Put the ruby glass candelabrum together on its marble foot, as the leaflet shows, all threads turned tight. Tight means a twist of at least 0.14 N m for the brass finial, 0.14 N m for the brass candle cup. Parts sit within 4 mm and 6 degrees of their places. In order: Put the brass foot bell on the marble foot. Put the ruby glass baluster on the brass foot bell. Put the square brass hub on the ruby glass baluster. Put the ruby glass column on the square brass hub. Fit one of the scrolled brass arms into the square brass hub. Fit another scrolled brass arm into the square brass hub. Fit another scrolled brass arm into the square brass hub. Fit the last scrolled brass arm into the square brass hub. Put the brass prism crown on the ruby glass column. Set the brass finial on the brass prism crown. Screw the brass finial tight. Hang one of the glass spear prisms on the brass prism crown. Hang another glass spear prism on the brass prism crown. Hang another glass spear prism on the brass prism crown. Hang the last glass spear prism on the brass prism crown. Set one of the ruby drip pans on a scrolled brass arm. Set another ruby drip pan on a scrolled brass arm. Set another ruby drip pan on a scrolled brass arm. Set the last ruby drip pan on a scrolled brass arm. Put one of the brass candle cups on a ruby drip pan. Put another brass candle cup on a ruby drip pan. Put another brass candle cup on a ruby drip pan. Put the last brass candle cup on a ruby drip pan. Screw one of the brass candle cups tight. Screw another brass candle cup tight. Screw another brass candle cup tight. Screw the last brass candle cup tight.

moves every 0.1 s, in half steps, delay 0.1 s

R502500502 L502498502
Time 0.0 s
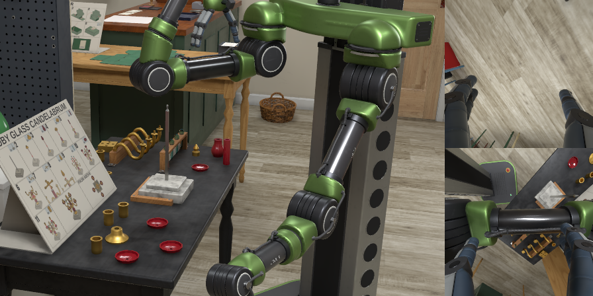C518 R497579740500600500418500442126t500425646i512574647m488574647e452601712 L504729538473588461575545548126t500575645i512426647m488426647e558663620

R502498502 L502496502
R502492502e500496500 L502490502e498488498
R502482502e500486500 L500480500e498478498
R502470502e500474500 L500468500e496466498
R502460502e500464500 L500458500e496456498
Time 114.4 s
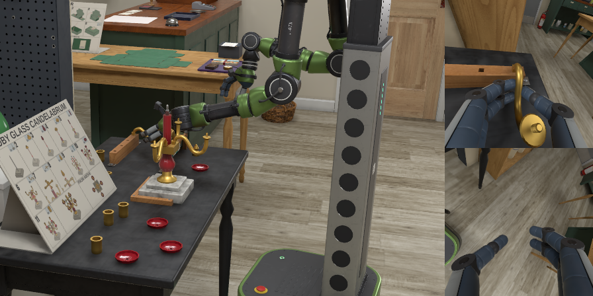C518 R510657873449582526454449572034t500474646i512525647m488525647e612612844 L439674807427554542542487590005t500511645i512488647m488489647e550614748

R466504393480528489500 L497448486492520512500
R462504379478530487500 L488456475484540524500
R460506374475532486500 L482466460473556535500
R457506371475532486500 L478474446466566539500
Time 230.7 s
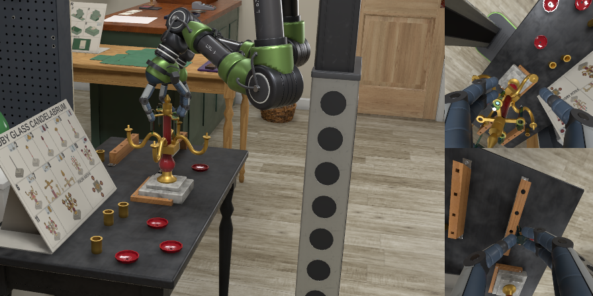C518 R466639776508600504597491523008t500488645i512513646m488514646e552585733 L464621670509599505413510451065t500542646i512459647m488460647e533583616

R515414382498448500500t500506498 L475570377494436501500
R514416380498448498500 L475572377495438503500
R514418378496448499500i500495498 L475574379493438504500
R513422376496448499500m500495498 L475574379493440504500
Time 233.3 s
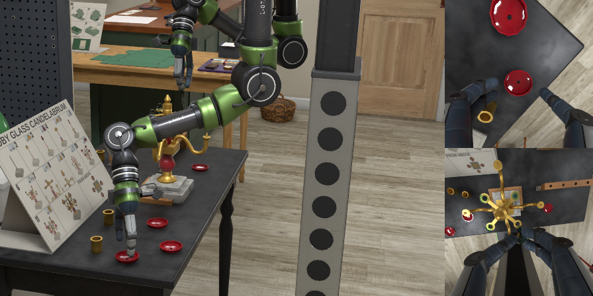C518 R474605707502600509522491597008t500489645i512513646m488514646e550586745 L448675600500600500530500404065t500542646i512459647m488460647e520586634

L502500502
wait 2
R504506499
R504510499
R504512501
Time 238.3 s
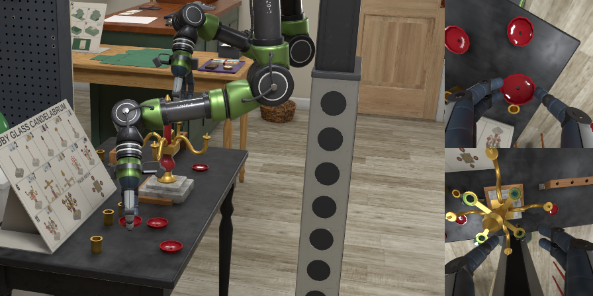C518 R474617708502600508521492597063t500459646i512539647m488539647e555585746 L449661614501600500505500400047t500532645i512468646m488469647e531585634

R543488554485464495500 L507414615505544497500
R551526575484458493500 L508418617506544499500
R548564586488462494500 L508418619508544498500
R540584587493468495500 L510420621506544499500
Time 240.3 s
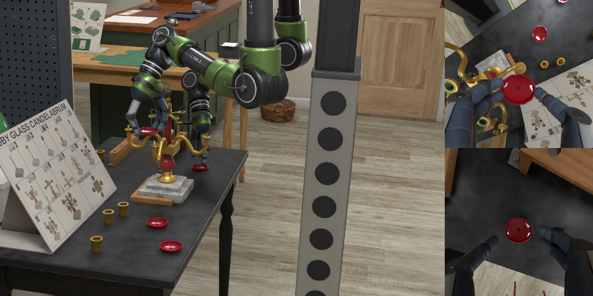C518 R487675754500600500471500596063t500459646i512539647m488539647e552585735 L452630679501600503426503433047t500532645i512468646m488469647e522586626

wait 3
L510502490500502502500
L520506479
L528510469
L528508469500500502500
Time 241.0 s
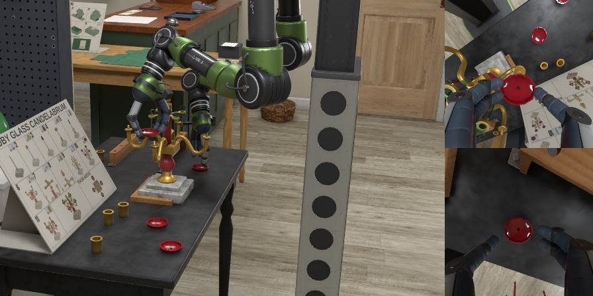C518 R487675754500600500471500596063t500459646i512539647m488539647e552585735 L454631676500600504426503433047t500532645i512468646m488469647e525585623

L520506477
hold
hold
hold
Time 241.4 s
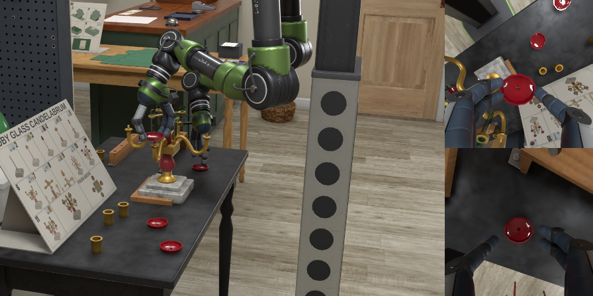C518 R487675754500600500471500596063t500459646i512539647m488539647e552585735 L457632673500600504426502433047t500532645i512468646m488469647e528585620

L502502500
L504506499
L504510499
L504514499
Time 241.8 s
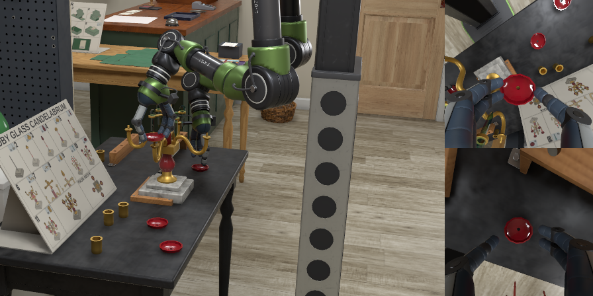C518 R487675754500600500471500596063t500459646i512539647m488539647e552585735 L457633673500600504426502433047t500532645i512468646m488469647e528585620

L502516502
L502518502
L500514502502500502500
hold
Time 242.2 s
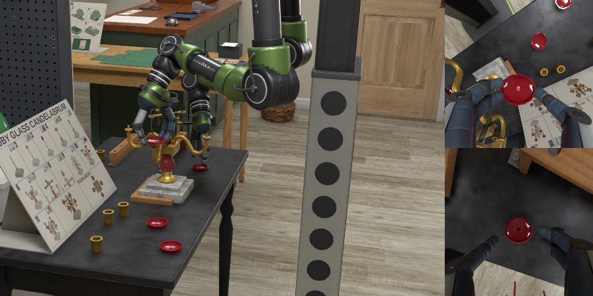C518 R487675754500600500471500596063t500459646i512539647m488539647e552585735 L457635674500600504426502433047t500532645i512468646m488469647e528585620

L502502498
L502500498500500500500
hold
hold
R502516500
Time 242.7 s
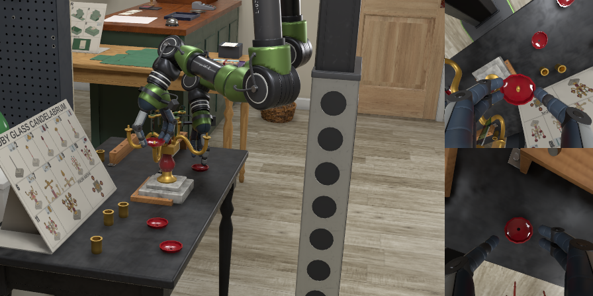C518 R487675754500600500471500596063t500459646i512539647m488539647e552585735 L457636674500600504426503433047t500532645i512468646m488469647e528584619

R502532500502498500500
R502542500
R500538500
R500526500500500502500
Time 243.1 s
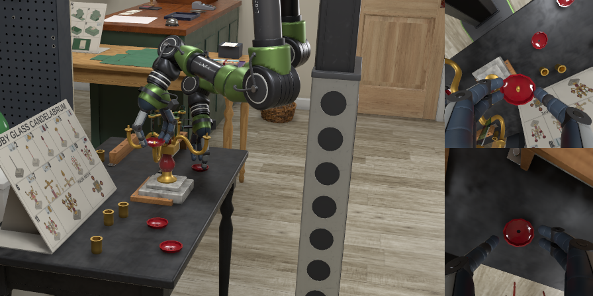C518 R487680754501600500470500595063t500459646i512539647m488539647e550586736 L457636674500600504426503433047t500532645i512468646m488469647e528584619

hold
hold
hold
hold
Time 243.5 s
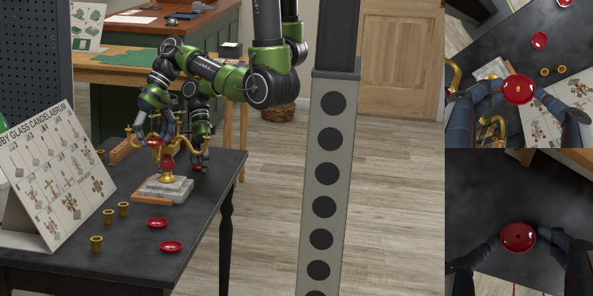C518 R487683754500600500470499595063t500459646i512539647m488539647e549586736 L457636674500600504426503433047t500532645i512468646m488469647e528584619

Rt500508500i500492500m500492500 Lt500495499i500504499m500504499
Rt500502500i500499500m500499500 Lt500499500i500501500m500501500
Rt500505499i500496499m500496499 Lt500502500i500499500m500498500
Rt500505500i500495500m500495500 Lt500503500i500497500m500497500
Rt500505500i500495500m500495500 Lt500504500i500496500m500496500
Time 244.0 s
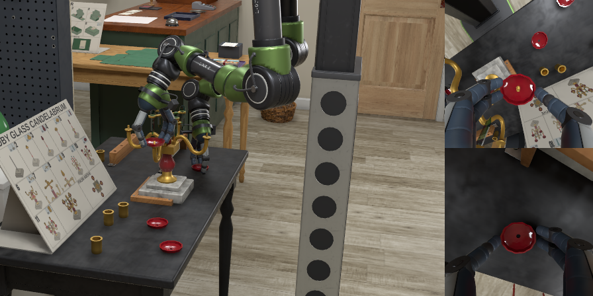C518 R487683754500600500470499595055t500464645i512535646m488536646e550586736 L457636674500600504426503433050t500534645i512467646m488467647e528584619

Rt500505500i500495500m500495500 Lt500507500i500492500m500492500
Rt500501500i500499500m500499500 Li500494500
Rt500505499i500497499m500497499 Lm500495500
Rt500509498i500494499m500494499
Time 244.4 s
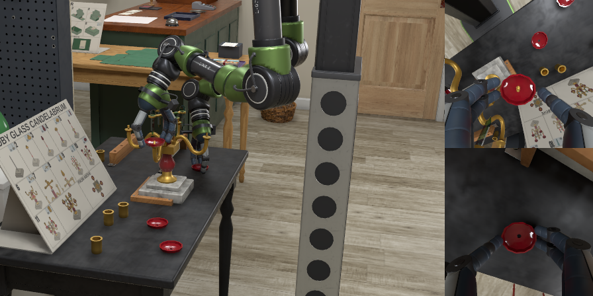C518 R487683754500600500470499595050t500466646i512533647m488533647e550586736 L457636674500600504426503433063t500541645i512460646m488460647e528584619

Rt500511497i500492498m500492498
R502488498i500492499 L502498500
R502468498i500491499m500491499
R500442492500504500500 L502496500
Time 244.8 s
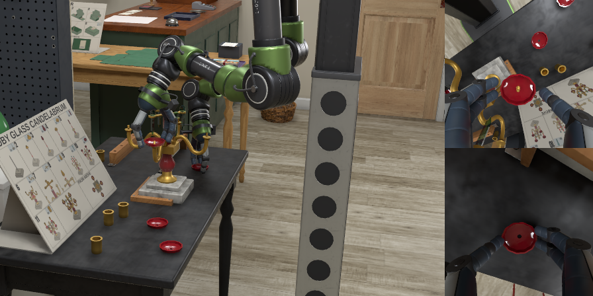C518 R487682754500600500470500595047t500468645i512533646m488533646e550586736 L457636674500600504426503433065t500541645i512460646m488459647e528584619

R499416486500510498500
R500398473500516498500
R500386461498520498500
R498380453498522498500
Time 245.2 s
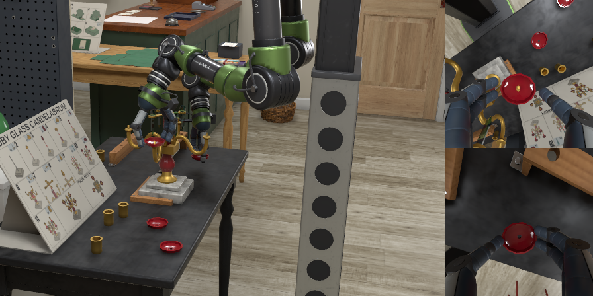C518 R487668751501600500476500597047t500468645i512532647m488532647e557584733 L457636674500600504426503433065t500541645i512460646m488459647e528584619

R494378446495522497500 L502498500
R491378441495524497500 L502488500
R486382438496524499500 L502470500
R475388436496526501500 L502456491502490500500
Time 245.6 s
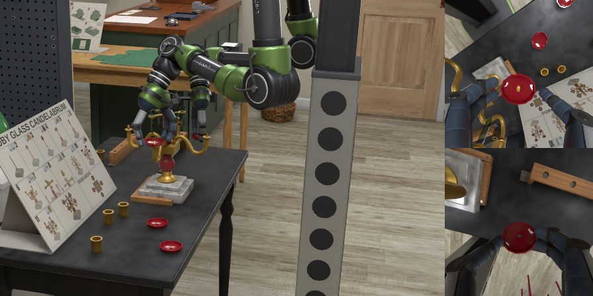C518 R486649742502600499489501599047t500468645i512532647m488532647e564583733 L457635674500600504426503433065t500541645i512460646m488459647e528584619

R463400436497526503500 L505448474504472499500
R458420442497524503500 L507460449507450496500
R459444454497518503500 L510480424507432494500
R470466468498512502500 L514508405507422492500
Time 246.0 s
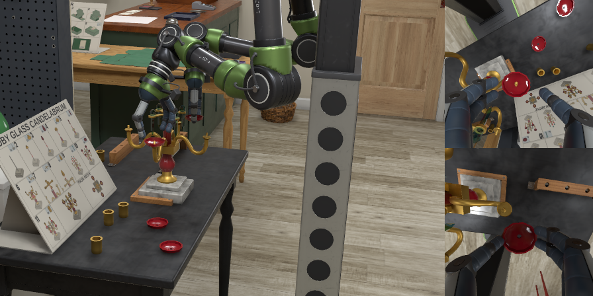C518 R480633733500600498503502600047t500468645i512532647m488532647e565583737 L458627669499600507438505421065t500541645i512460646m488459647e531584619

R482484484 L515530392507416492500
L516550390505414493500
L518566389501414494500
L519580393498414492500
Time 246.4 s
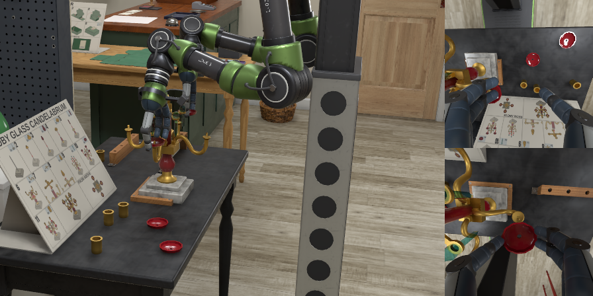C518 R477630730500600497507503600047t500468645i512532647m488532647e563583738 L460632652500599511482511402065t500541645i512460646m488459647e539583621

L518590398496414493500
L517594402494414493500
L518596408494416491500
L522592413494416491500
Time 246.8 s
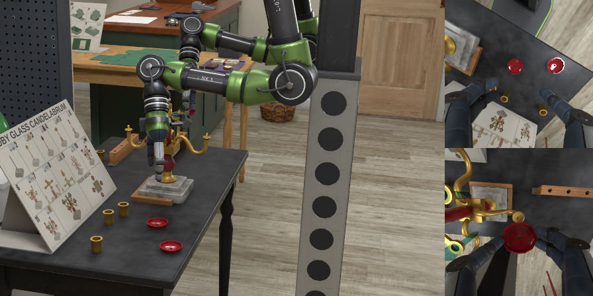C518 R477630730499600497506503600047t500468645i512532647m488532647e563583738 L462647635499600510531510405065t500541645i512460646m488459647e541583629

L525588419494416493500
L529580426492414493500
L533572435493414495500
L536562449491414496500
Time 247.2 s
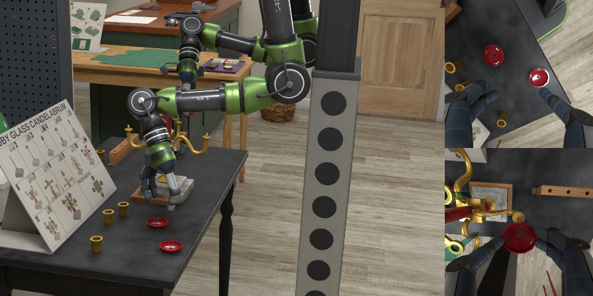C518 R477630730499600497506503600047t500468645i512532647m488532647e563583738 L466662621499600507572505431065t500541645i512460646m488459647e537584635

L538552461491416496500
L533548472491428496500
L523548485493450497500
L512540491496472499500
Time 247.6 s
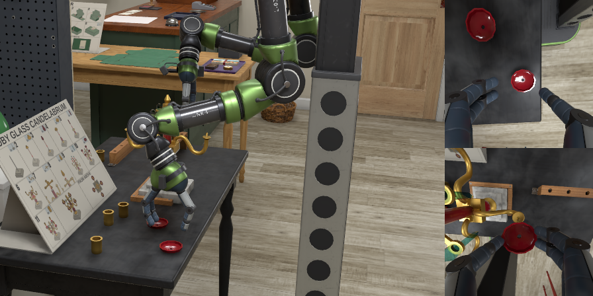C518 R477630730499600497506503600047t500468645i512532647m488532647e563583738 L472671615500600502595501470065t500541645i512460646m488459647e533585638

L505524497
hold
hold
hold
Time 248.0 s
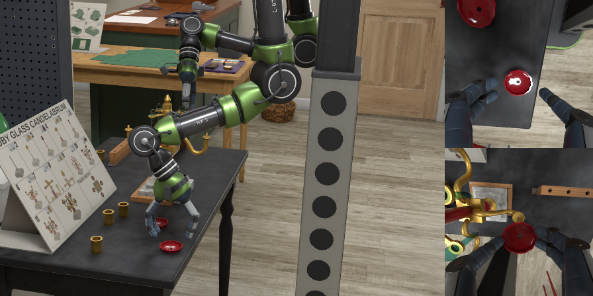C518 R477630730499600497506503600047t500468645i512532647m488532647e563583738 L473675614500600500597500478065t500541645i512460646m488459647e532585638

R488502501
R476506501502502502500
R466510503
R468510503502500502500
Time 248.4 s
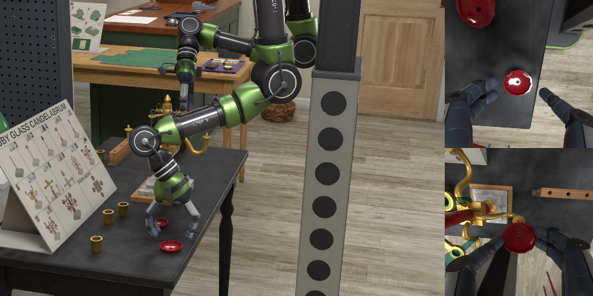C518 R474631730499600498507502600047t500468645i512532647m488532647e561584739 L473675614500600500597500478065t500541645i512460646m488459647e532585638

R476506503
hold
R498500500500500502500
hold
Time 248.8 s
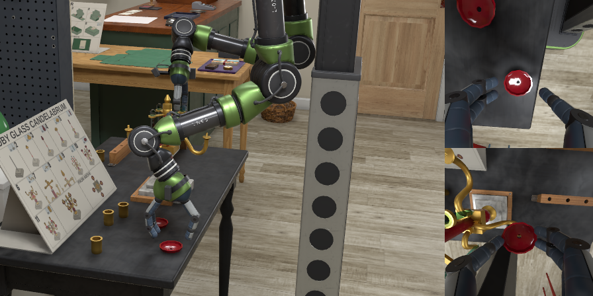C518 R470632730499600499507502600047t500468645i512532647m488532647e558585739 L473675614500600500597500478065t500541645i512460646m488459647e532585638

hold
hold
R500502500
R500504500502500500500
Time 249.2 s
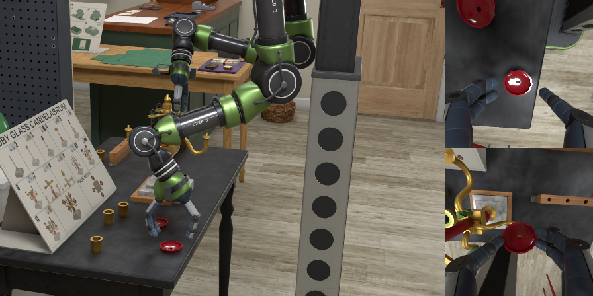C518 R471632730498600499507501600047t500468645i512532647m488532647e558584739 L473675614500600500597500478065t500541645i512460646m488459647e532585638

R500508500
R500508500
R502510500
R502512500
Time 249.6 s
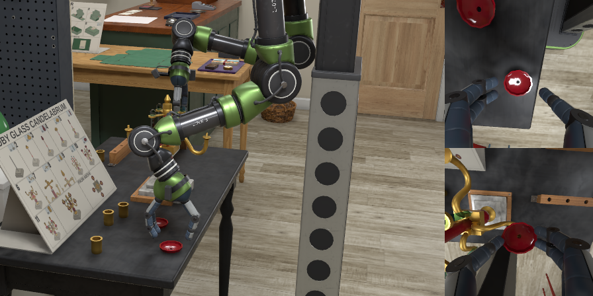C518 R470633730498600500507501600047t500468645i512532647m488532647e558585739 L473675614500600500597500478065t500541645i512460646m488459647e532585638

R502514500t500509499i500491498m500491498
R502516500
hold
R502506500
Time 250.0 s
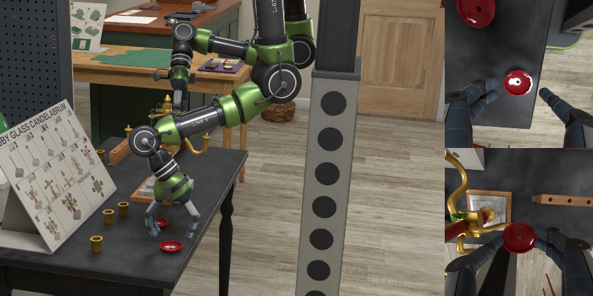C518 R470636730498600500507501600047t500467645i512532646m488532646e558584739 L473675614500600500597500478065t500541645i512460646m488459647e532585638

hold
hold
hold
L500516498
L499534496
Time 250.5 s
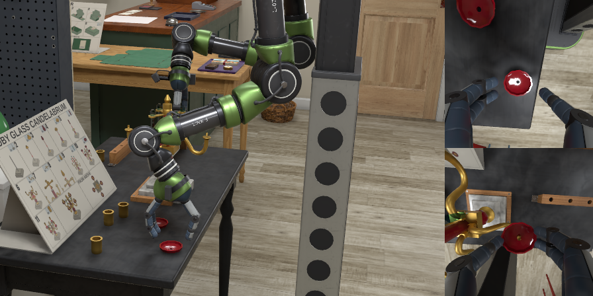C518 R470636730498600500507501600047t500467645i512532646m488532646e558584739 L473676614500600500597500478065t500541645i512460646m488459647e532585638

L499544496
L500540498
L500526500498500500500
hold
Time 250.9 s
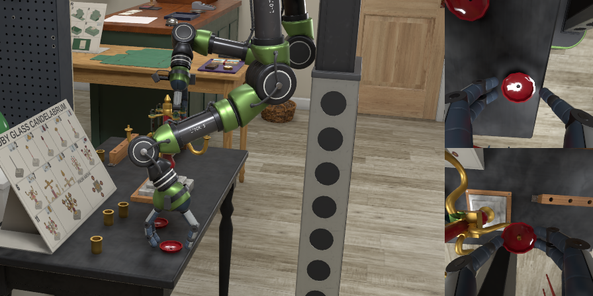C518 R470636730498600500507501600047t500467645i512532646m488532646e558584739 L472682614500600500597500478065t500541645i512460646m488459647e529585637

hold
hold
Rt500507499i500494499m500494499 Lt500496500i500504500m500504500
Rt500503500i500498500m500498500 Lt500488500i500512500m500512500
Rt500499500i500501500m500501500 Lt500488500i500512500
